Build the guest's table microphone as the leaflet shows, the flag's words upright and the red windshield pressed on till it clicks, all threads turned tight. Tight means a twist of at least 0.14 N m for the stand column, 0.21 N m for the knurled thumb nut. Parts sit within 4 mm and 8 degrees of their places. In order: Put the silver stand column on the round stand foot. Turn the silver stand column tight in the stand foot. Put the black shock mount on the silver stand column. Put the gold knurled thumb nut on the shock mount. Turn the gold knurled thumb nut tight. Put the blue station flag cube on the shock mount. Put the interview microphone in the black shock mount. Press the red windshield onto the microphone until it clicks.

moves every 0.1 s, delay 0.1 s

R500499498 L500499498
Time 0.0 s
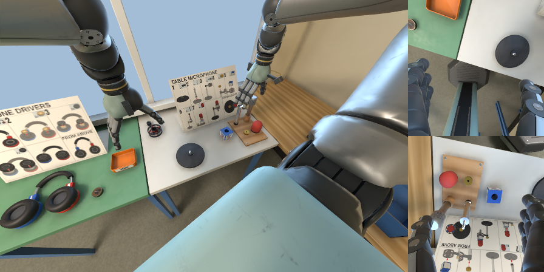C550 R555587379500600500420500440126t500425645i523574647m500574647r477574647e594497316 L450580323500600501580500560126t500576645i523426647m500426647r477426647e419494253 E463550

R500497498 L500498498
R500493498e498495502 L500494498e501496502
R500488499e499489502 L500488499e501490502
R500483499e499484503 L499483499e501484502
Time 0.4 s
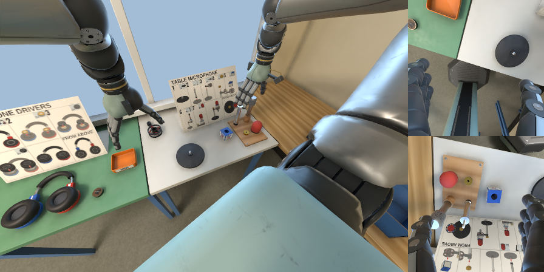C550 R555587379500600500420500440126t500425645i523574647m500574647r477574647e594498316 L450580323500600500580500560126t500576645i523426647m500426647r477426647e419494253 E463550

R500480498e498481502 L499480498e501481502
R499475498e497478501 L500475498e502478501
R499472498e497477500 L500473498e503477500
R500475498e498478501 L500476498e503479501
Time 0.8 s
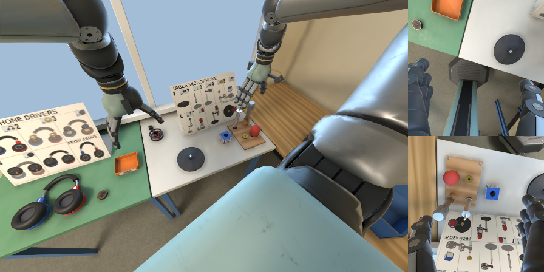C550 R555586379500600500420500440126t500425645i523574647m500574647r477574647e593498316 L450579323500600500580500560126t500576645i523426647m500426647r477426647e419494253 E463550

R500478498e498480502 L500479498e502480502
R500479499e498480502 L500480499e501481502
R500478499e498479502 L500478499e501480502
R500478498e499479502 L500478498e501480502
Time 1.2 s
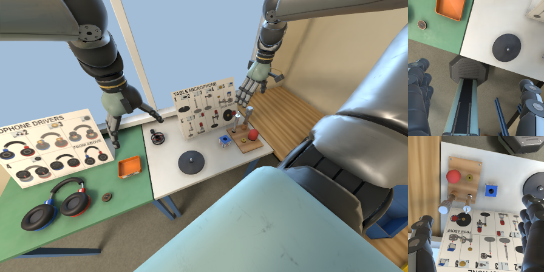C550 R555586379500600500420500440126t500425645i523574647m500574647r477574647e593498315 L450578323500600500580500560126t500576645i523426647m500426647r477426647e420494253 E463550

R500478498e499479502 L499478498e501480501
R500478498e498480502 L499478498e502480501
R499479498e498481502 L500480498e502481502
R499479498e498480502 L500479498e502481502
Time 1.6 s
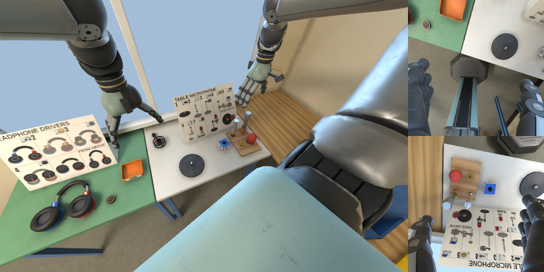C550 R555585379500600500420500440126t500425645i523574647m500574647r477574647e593498315 L449578323500600500580500560126t500576645i523426647m500426647r477426647e420494253 E463550

R500479498e498480502 L500479498e501481502
R500478498e498480502 L500479498e501480502
R500479498e499481502 L500481498e501481502
R500479498e498480502 L500480498e501481502
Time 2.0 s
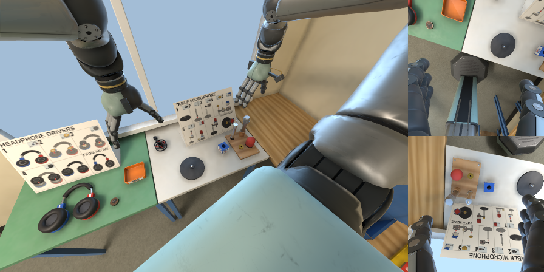C550 R555586379500600500420500440126t500425645i523574647m500574647r477574647e593498315 L450578323500600500580500560126t500576645i523426647m500426647r477426647e420494252 E463550

R500479498e498480502 L500479498e502481502
R500480498e498481502 L499480498e502481502
R499480498e498481503 L499480499e501482502
R499482498e499482503 L500482498e500482503
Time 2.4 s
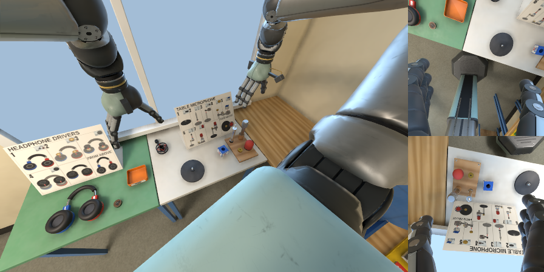C550 R555586379500600500420500440126t500425645i523574647m500574647r477574647e593498315 L449578323500600500580500560126t500576645i523426647m500426647r477426647e419494252 E463550

R500486498e500485504 L500487498e500485504
R500492498e499491503 L500493498e500492503
R500497499
hold
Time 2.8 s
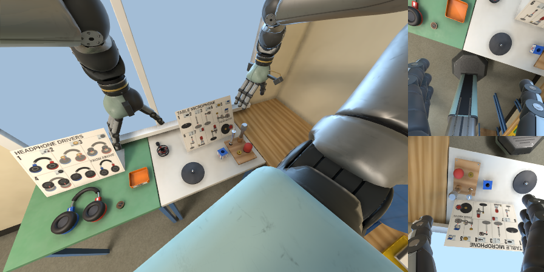C550 R555588379500600500420499440126t500425645i523574647m500574647r477574647e594498316 L450580323500600500580500560126t500576645i523426647m500426647r477426647e419494253 E463550

hold
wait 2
Li500499500r500499500
Li500492496r500492496
Li500484492r500484492
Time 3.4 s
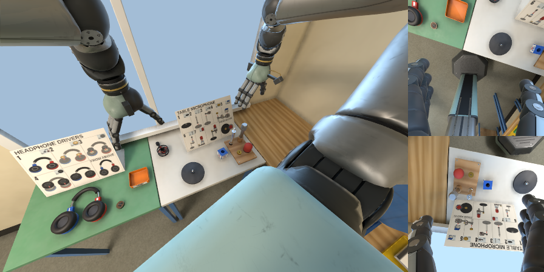C550 R555587379500600500420500440126t500425645i523574647m500574647r477574647e594497316 L450580323500600500580500560126t500576645i523426646m500426647r477426646e419494253 E463550

Li500481489r500481489
Li500483489r500483489
Li500487491r500487491
Li500491493r500491493
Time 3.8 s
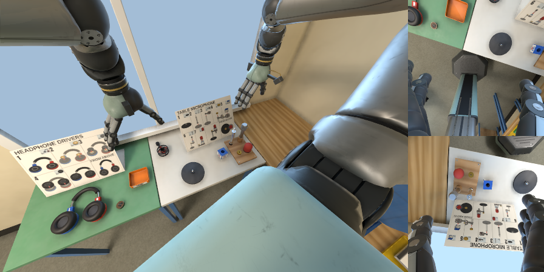C550 R555587379500600500420500440126t500425645i523574647m500574647r477574647e594497316 L450580323500600500580500560126t500576645i523407636m500426647r477407636e419494253 E463550

Li500495496r500495496
hold
Li500497497r500497497 B500498498
Li500498498r500498498 B502493489
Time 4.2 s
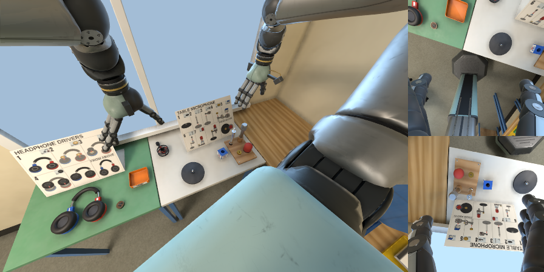C550 R555587379500600500420500440126t500425645i523574647m500574647r477574647e594497316 L450580323500600500580500560126t500576645i523399631m500426647r477399631e419494253 E463550

Li500498498r500498498 B504484477
Li500497497r500497497 B506475464
Li500497497r500497497 B507468453
B508461443
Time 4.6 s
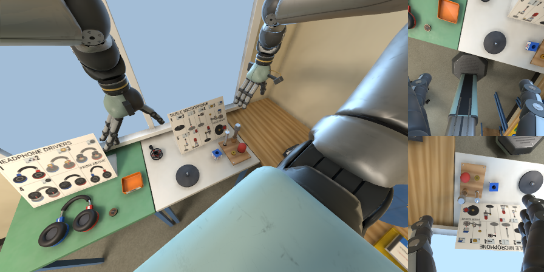C550 R556587379500600500420500440126t500425645i523574647m500574647r477574647e596497318 L450580324500600501580499560126t500575645i523399631m500426647r477399631e421494255 E463550

B508455435
B509451430
B509449426
B509450426
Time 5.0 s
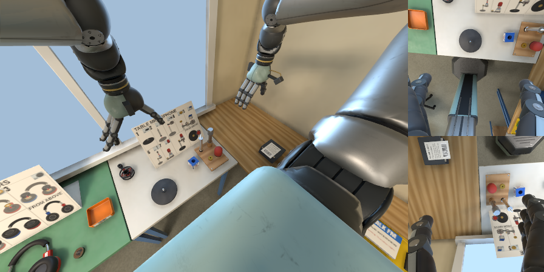C550 R556587379500600499420500440126t500425645i523574647m500574647r477574647e595497315 L450580323500600500580500560126t500576645i523399631m500426647r477399631e420494253 E463550

B509450426
B509451428
B508456435
B507462444
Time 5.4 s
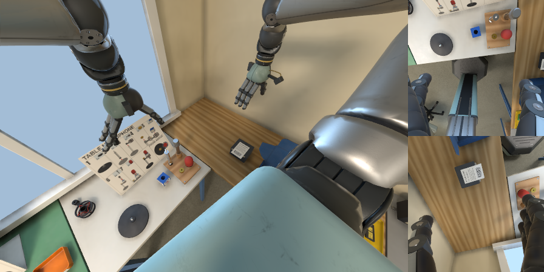C550 R555587378500600499420499440126t500425645i523574647m500574647r477574647e594497315 L450580323500600500580500560126t500576645i523399631m500426647r477399631e419494252 E463550

B507468453
B506476465
B504485477
B501494490
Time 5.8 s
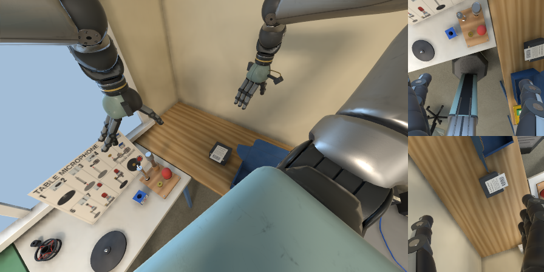C550 R554588378499600499420499440126t500425645i523574647m500574647r477574647e592497314 L449580322499600500580501560126t500576645i523399631m500426647r477399631e417493251 E463550

hold
hold
hold
hold
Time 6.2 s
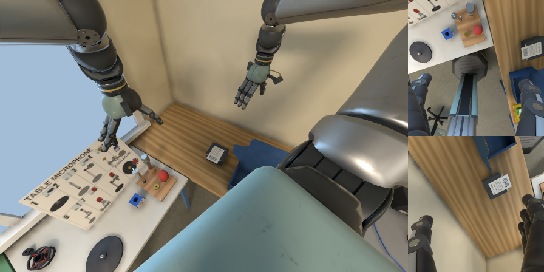C550 R554587378500600500420500440126t500425645i523574647m500574647r477574647e594497316 L449580323500600501580500560126t500576645i523399631m500426647r477399631e419494253 E463550

hold
hold
hold
hold
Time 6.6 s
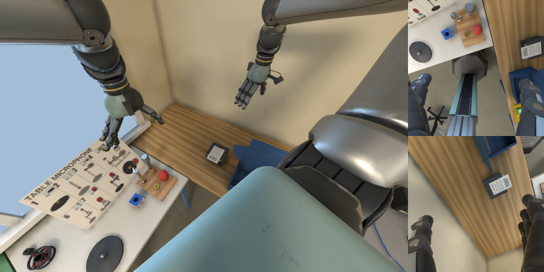C550 R555588379500600499420499440126t500425645i523574647m500574647r477574647e593497316 L450580323499600500580500560126t500576645i523399631m500426647r477399631e419494253 E463550

E501500
R500499498 E513501
L501500499 E537503
E570505
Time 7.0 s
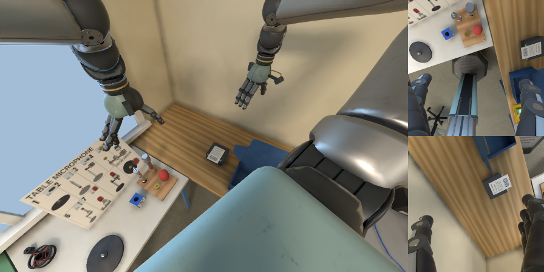C550 R557587378500600500420500441126t500425645i523574647m500574647r477574647e595497315 L451580324500600501581500559126t500576645i523399631m500426647r477399631e419494254 E464550

E602507
E628509
E644510
R498498498 E651510
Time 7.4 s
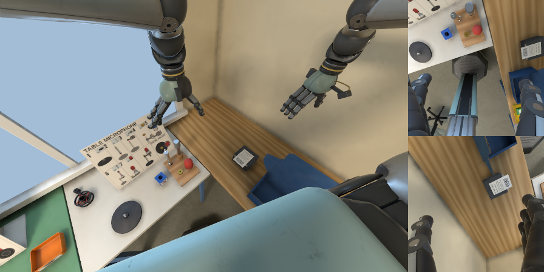C551 R609587347500600500403499475126t500425645i523574647m500574647r477574647e620497274 L490580336500600500597500524126t500576645i523399631m500426647r477399631e435493283 E486551

E648510
E634509
E609508
E578506
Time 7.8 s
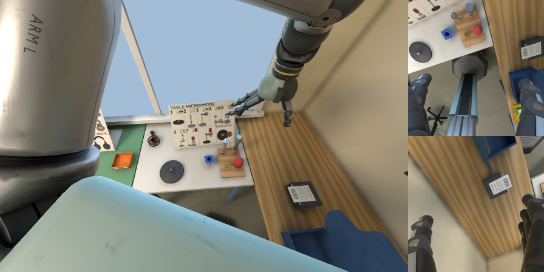C554 R658586260500600500407500538126t500425645i523574647m500574647r477574647e624496195 L557579322500600501592500461126t500576645i523399631m500426647r477399631e481492313 E523554

hold
hold
hold
hold
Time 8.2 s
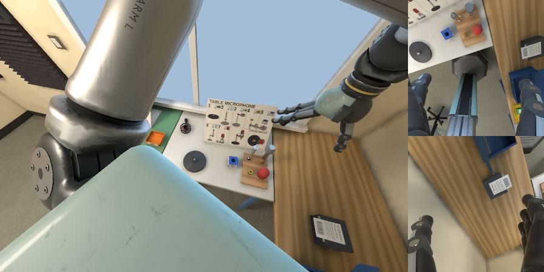C555 R660586218500600500421500561126t500425645i523574647m500574647r477574647e610496164 L579578305500600500579500438126t500576645i523399631m500426647r477399631e503492316 E538555

hold
hold
hold
L497508504500493500500t500498500i500498498m500503500r500498498
L496517509500485500500t500494500m500506500
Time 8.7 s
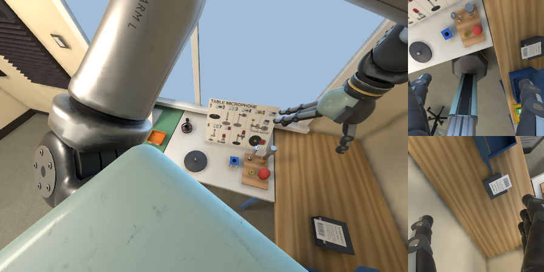C555 R660586217500600500421500561126t500425645i523574647m500574647r477574647e609496164 L580579305500600501579500439126t500575645i523399631m500426647r477399631e504492316 E538555

L496526515500479500500t500491500m500509500
L496532518500474500500t500490500m500510500
L495534519500472500500t500490500m500510500
L495535519500471500500t500492500m500510500
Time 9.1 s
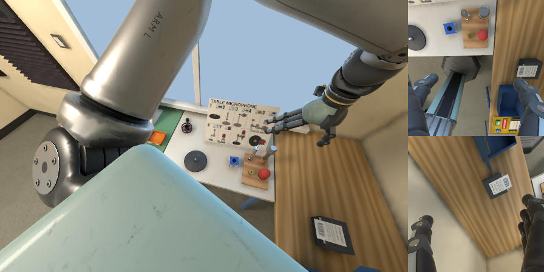C555 R660586217500600500421500561126t500425645i523574647m500574647r477574647e610495164 L579591312500600500595500470110t500565645i523400631m500438647r477400631e505499323 E538555

L495535518501471500500t500493500m500510500
L495535519501471500500t500494500m500511500
L495535519501470500500t500494499m500511500
L495534519500471500500t500493499m500511500
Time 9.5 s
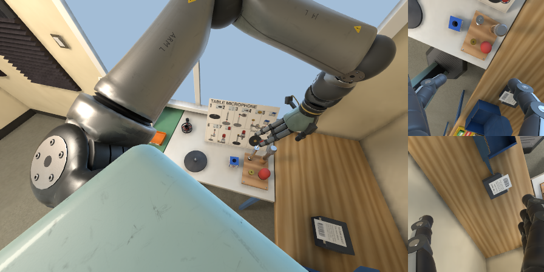C555 R660586217500600500421500561126t500425645i523574647m500574647r477574647e609496163 L577607320499600500599501514090t500557646i523400631m500450647r477400631e506511331 E538555

L495535520500471499500t500492499m500511500
L495535519501471499500t500492500m500512500
L495535519501471500500t500491500m500512500
L495534519500472500500t500491500m500505500e502526507
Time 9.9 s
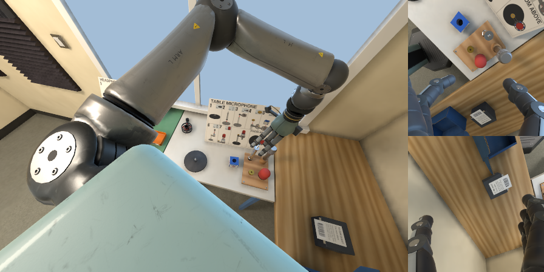C555 R660586217500600500421500561126t500425645i523574647m500574647r477574647e609495163 L576623329500600500583500556068t500549645i523400631m500464647r477400631e506524337 E538555

L495535519500471500500t500491500m500505500
L496534519501471499500t500491500
L496535519501471499500t500490500
L496532518500473500500t500498500m500505499
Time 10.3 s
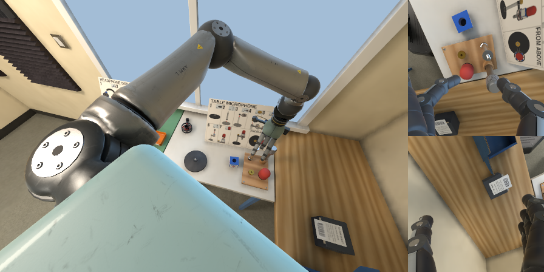C555 R660586217500600500421500561126t500425645i523574647m500574647r477574647e609496163 L575638338500600500551500586052t500539645i523400631m500469647r477400631e506536341 E538555

L495527515500477500500t500488498i500500499m500520495r500500499
L496520511501483499500t500498500i500498498m500499500r500497498
L497510506501491499500t500498500i500497497m500497501
L498503502t500500501m500490502
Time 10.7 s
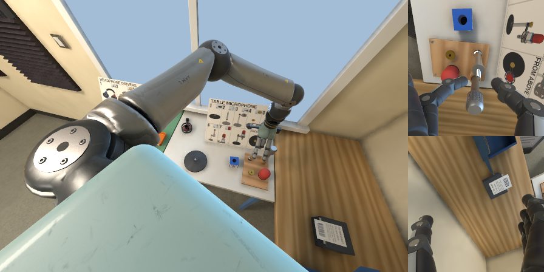C555 R660586217500600500421500561126t500425645i523574647m500574647r477574647e609495163 L574649344500600500522500598037t500532645i523402633m500478645r477401633e506546342 E538555

L499499499500499500500t500499500
Lm500497500
Lr500498498
hold
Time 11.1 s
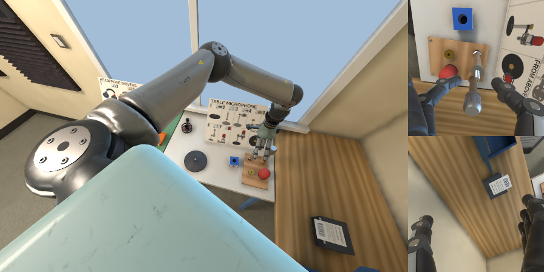C555 R660586217499600500421500561126t500425645i523574647m500574647r477574647e609496163 L574650344500600500520500598044t500532645i523401633m500471647r477399631e506547342 E538555

hold
hold
L497498499r500497497
hold
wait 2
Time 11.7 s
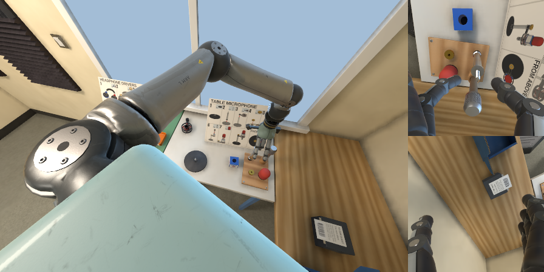C555 R660586217500600500421500561126t500425645i523574647m500574647r477574647e609496163 L574649344500600500520500598044t500532645i523401633m500470647r477399631e506547342 E538555

L502509500500501500500
L505518501t500498500m500502500r500498498
L506523500t500495500m500505500
L505523501
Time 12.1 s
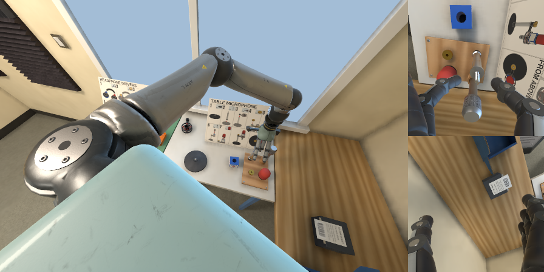C555 R660586217500600500421500561126t500425645i523574647m500574647r477574647e610496163 L576655344500600500521500598043t500531645i523401633m500471647r477400631e508550341 E538555

L501523501t500499500m500501500
L499522500t500495499i500497497m500508498r500499499
L498520499t500499500i500496496m500501500r500497498
L498517499t500496499i500496497m500505499
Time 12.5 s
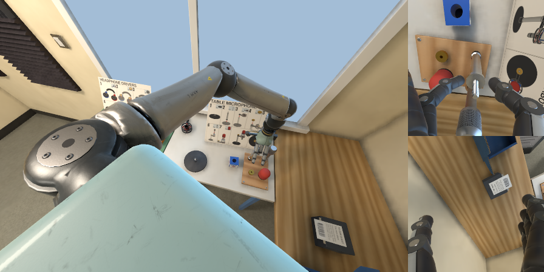C555 R660586217500600500421500561126t500425645i523574647m500574647r477574647e609495163 L577665344499600500521500598032t500527645i523402633m500477646r477400632e511557338 E538555

L499509500t500499500i500498498m500498501
L499502500i500496496
hold
Lm500501500
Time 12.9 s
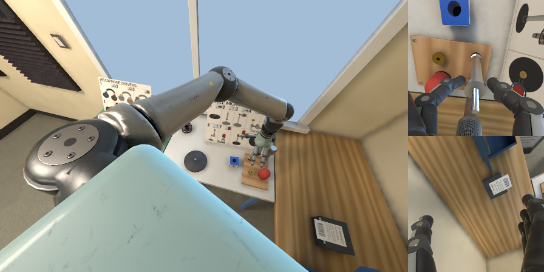C555 R660586217500600500421500561126t500425645i523574647m500574647r477574647e609495163 L577669344500600500521500598031t500526644i523399630m500477646r477398629e512560337 E538555

Lt500496500i500499499m500505500
Lt500493500m500509500
Lt500490500m500505500
Lt500496501m500505500
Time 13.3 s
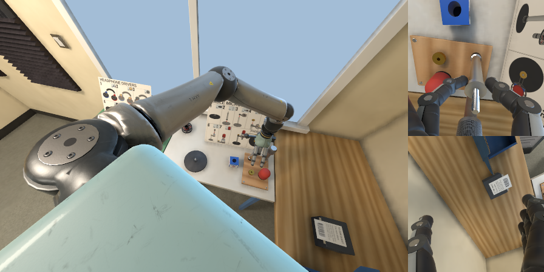C555 R660586217500600500421500561126t500425645i523574647m500574647r477574647e609496163 L577669344500600500521500598022t500522644i523398629m500482647r477398629e512560337 E538555

Lm500501500
Lt500496498i500502502m500511496r500502502
Lt500489495i500504504m500520491r500506505
Lt500484493i500506505m500526488
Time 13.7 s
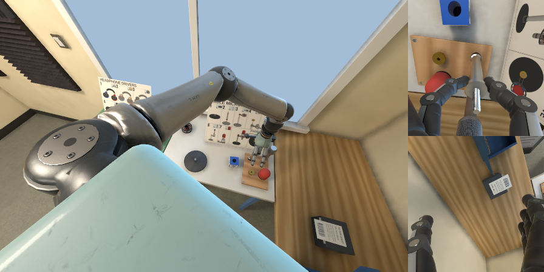C555 R660586217500600500421500561126t500425645i523574647m500574647r477574647e609495163 L577669344500600500521500598018t500519645i523398630m500484646r477398630e512560337 E538555

Li500506505m500524489r500506505
Li500506505m500524489r500506505
Li500506505r500507505
Lt500484493i500507505r500507505
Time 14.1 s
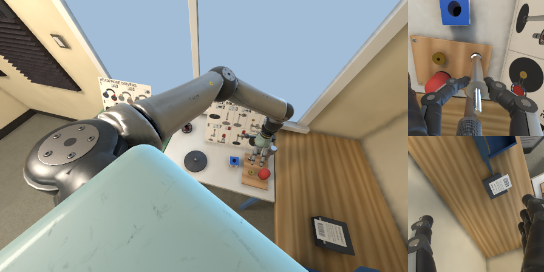C555 R660586217500600500421500561126t500425645i523574647m500574647r477574647e609495163 L577669344500600500521500598016t500518644i523405635m500485646r477406636e512560337 E538555

L498497500r500506504
L498489500r500506504
L497479500i500503502e498484503
L487469499i500504502
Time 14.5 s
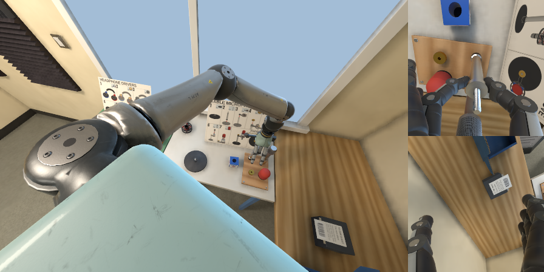C555 R660586217499600500421500561126t500425645i523574647m500574647r477574647e609495163 L576666344500600500521500598016t500518644i523411640m500485646r477413641e511559337 E538555

L476464498500498500500
L470471498500489500500
L467482498499479500500i500504502
L465490498499473500500
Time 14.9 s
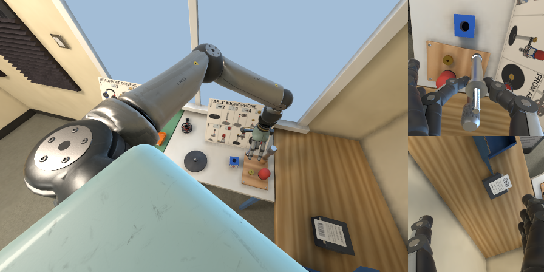C555 R660586217499600500421500561126t500425645i523574647m500574647r477574647e609495163 L567654344500600501510499600016t500518644i523415642m500485646r477415642e502549345 E538555

L463494498500471500500
L460496497500471501500i500503501
L456496497500471501500e462501512
L453497497500470500500i500503501e459501512
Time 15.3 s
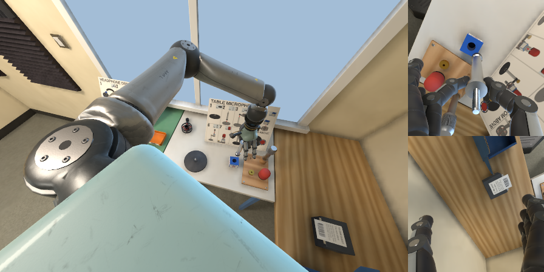C555 R660586217499600500421499561126t500425645i523574647m500574647r477574647e609496163 L550651343500600501467499594016t500518644i523420644m500485646r477415643e486550352 E538555

L452498497499470500500e458503510
L450498497499470501500
L450498497500471501500
L451499497500470500500
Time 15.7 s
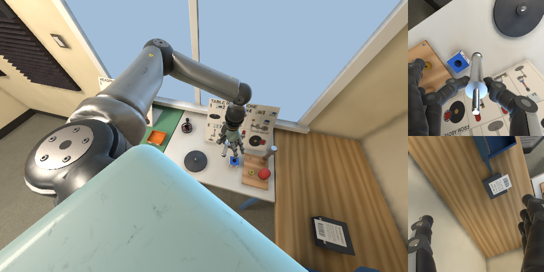C555 R661585217500600500421500561126t500425645i523574647m500574647r477574647e610495163 L530651342500600500429500570016t500518644i523421645m500485646r477415643e466551356 E538555

L451499497499470500500
L451499497499471501500
L451498497500470501500
L452498497500470501500e454497491
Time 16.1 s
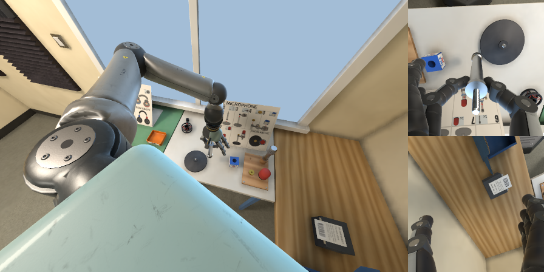C555 R661585217499600500421499561126t500425645i523574647m500574647r477574647e610496163 L509651341500600500405500532016t500518644i523422645m500485646r477415643e445552356 E538555

L455499497499473500500
L462498497499477500500
L471498498500483501500
L484499499500490501500
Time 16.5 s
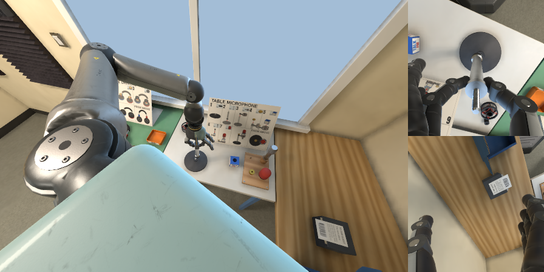C555 R661584217500600500421500561126t500425645i523574647m500574647r477574647e610495164 L491649341500600500400500494016t500518644i523422645m500485646r477415643e425551350 E538555

hold
hold
hold
L499499499
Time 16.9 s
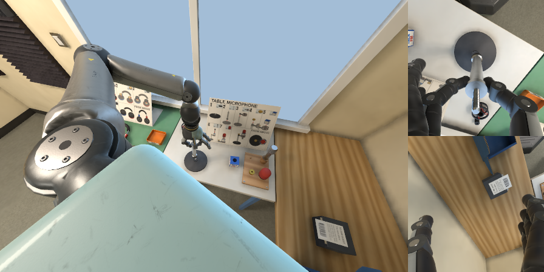C555 R661584217500600500421500561126t500425645i523574647m500574647r477574647e610495164 L489649340500600499401500488016t500518644i523422645m500485646r477415643e421551349 E538555

hold
L498503501
L498510504500500499500
L499515506500500498500
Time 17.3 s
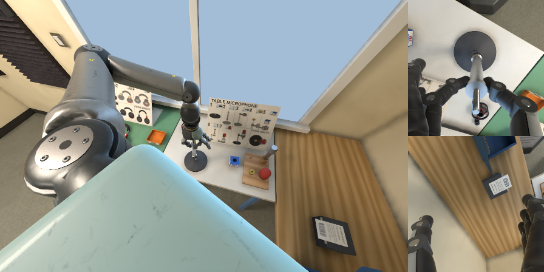C555 R661584217500600500421500561126t500425645i523574647m500574647r477574647e610495164 L489650341500600499401500488016t500518644i523422645m500485646r477415643e421551349 E538555

L498517505
L498516503501500499500
L499515501
L499510500
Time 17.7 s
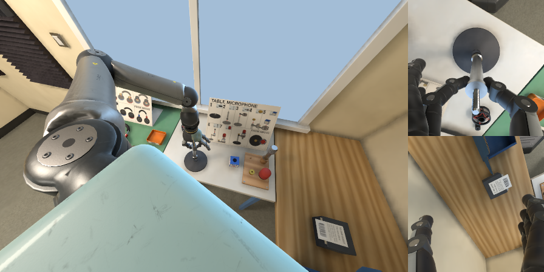C555 R661584217500600500421500561126t500425645i523574647m500574647r477574647e610495163 L488658343501600500401501488016t500518644i523422645m500485646r477415643e421554348 E538555

L499504499
hold
hold
hold
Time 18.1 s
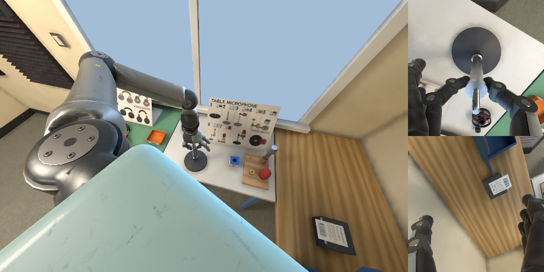C555 R661584217500600500421500561126t500425645i523574647m500574647r477574647e610495164 L488660343502600500401502488016t500518644i523422645m500485646r477415643e421556349 E538555

hold
hold
L500499499
hold
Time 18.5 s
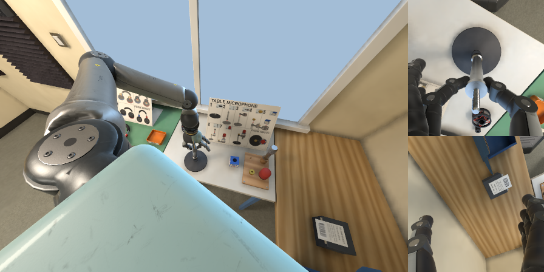C555 R661584217500600500421500561126t500425645i523574647m500574647r477574647e610495164 L488660343502600500401502488016t500518644i523422645m500485646r477415643e421556349 E538555

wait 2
L500499500
L500500500
hold
L499501499
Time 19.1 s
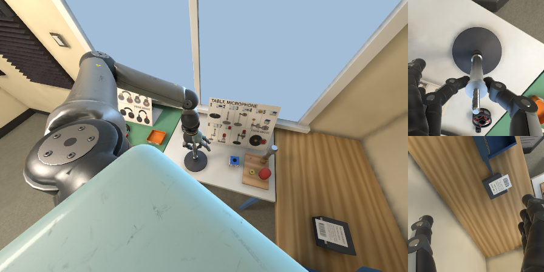C555 R661584217500600500421500561126t500425645i523574647m500574647r477574647e610495164 L489660343502600500401502488016t500518644i523422645m500485646r477415643e422556349 E538555

L499502499
L499503499
L499502499
L499502499
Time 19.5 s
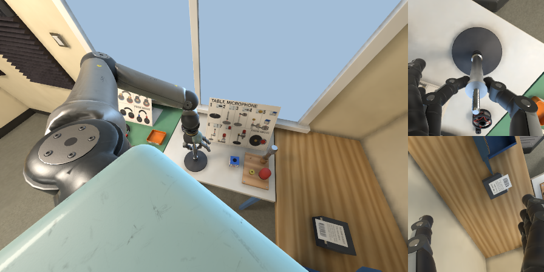C555 R661584217500600500421500561126t500425645i523574647m500574647r477574647e610495164 L489662343502600500401502488016t500518644i523422645m500485646r477415643e422556349 E538555

L500502500
L499499499
L499499500
hold
